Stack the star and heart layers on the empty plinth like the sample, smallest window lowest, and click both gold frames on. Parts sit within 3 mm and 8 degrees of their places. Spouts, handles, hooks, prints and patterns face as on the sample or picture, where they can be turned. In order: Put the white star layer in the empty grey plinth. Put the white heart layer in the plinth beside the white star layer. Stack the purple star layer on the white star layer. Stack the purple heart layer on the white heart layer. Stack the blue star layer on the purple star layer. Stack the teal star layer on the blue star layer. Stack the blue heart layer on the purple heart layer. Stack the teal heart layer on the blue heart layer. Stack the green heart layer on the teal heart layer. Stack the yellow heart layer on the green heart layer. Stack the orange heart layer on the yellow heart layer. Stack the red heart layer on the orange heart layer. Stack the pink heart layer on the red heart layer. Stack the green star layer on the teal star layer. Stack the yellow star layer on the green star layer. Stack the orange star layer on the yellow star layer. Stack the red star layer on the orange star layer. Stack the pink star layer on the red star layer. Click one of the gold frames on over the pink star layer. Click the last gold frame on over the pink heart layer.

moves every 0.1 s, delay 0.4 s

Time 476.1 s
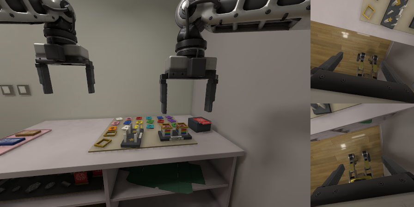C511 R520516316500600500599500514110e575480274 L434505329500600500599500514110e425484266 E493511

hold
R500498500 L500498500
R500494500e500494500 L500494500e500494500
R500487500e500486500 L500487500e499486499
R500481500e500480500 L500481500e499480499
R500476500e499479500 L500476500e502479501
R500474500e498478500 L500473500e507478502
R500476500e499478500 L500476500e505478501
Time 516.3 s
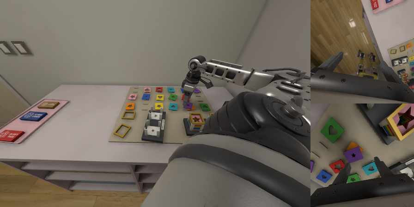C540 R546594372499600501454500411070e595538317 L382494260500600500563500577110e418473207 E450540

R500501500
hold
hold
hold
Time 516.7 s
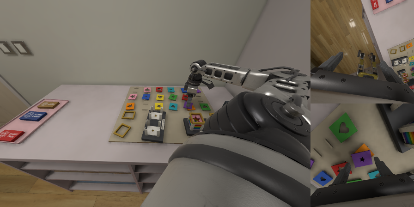C540 R551600376500600500463500407070e593538318 L382494260500600500563500577110e418473208 E450540

R500506500500500500506
R500511500
R500514500
R500513500
R500508500
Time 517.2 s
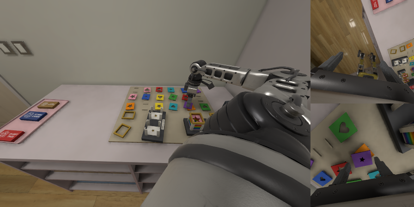C540 R551600376500600500464500407070e593538318 L382494260500600500563500577110e418473208 E450540

hold
hold
R500499500501500500482
hold
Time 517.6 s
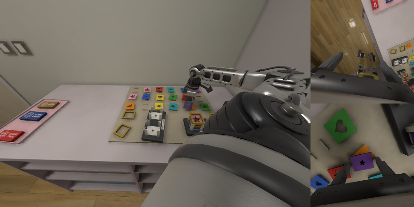C540 R551606376500600500464500407076e593537319 L382494260500600500563500577110e418473208 E450540

R500500500
hold
hold
hold
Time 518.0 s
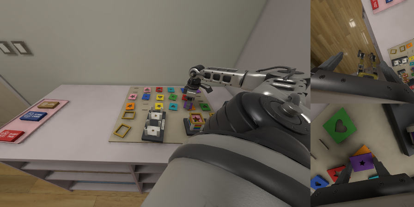C540 R551606376500600500464500407061e593537319 L382494260500600500563500577110e418473208 E450540

R495488496500504500500
R488476490500509500500
R478473480500517500500e502504496
R469476471500524500500
R464478467499527500500
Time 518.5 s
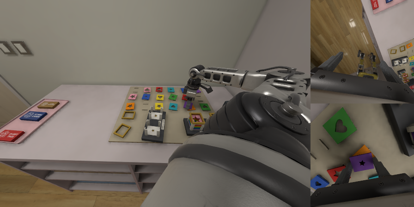C540 R551605376500600500463500407061e593537319 L382494260500600500563500577110e418473208 E450540

R463479466499527500500
R462480466500527500500e492498511
R462482466500527500500e490497514
R462486466499527500500e486494518
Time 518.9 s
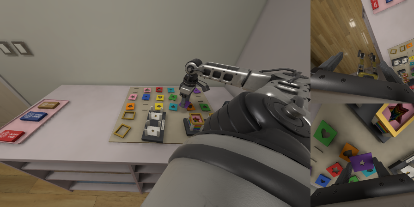C540 R540595366500600501439501421061e594539318 L382495260500600500563500577110e418473207 E450540

R461492465499528500500e481491522
R460496464500528500500
R460499464500528500500
R460500463499528500500
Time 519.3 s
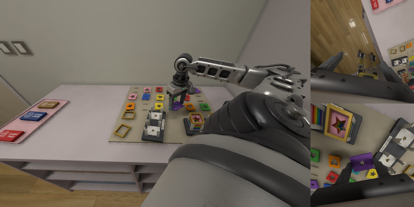C540 R524586352500600501414501450061e591537322 L382494260500600500563500577110e418473208 E450540

R462501465499526501500
R470508473500520501500
R481514482500513500500
R491513491
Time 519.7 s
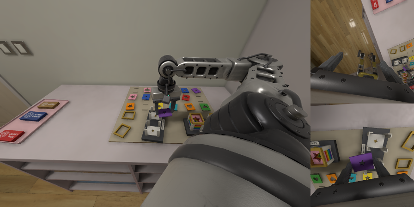C540 R508585336501600500401501488061e581532332 L382494260500600500563500577110e418473207 E450540

R497508498
hold
R500501501
hold
